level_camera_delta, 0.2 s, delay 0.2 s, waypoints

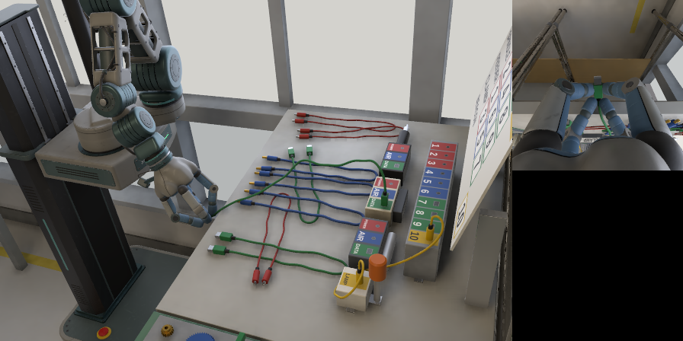R -216 789 922, 45 87 -18, 84 -35 42, 18, tips 0 -20 157, 22 0 158, 0 17 155, -14 0 155. Base. Camera 1634, -7 59 81, 99 12 0

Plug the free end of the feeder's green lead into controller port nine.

R502509500505500513505t500499500i498500500m500503502r494500502 B500500500
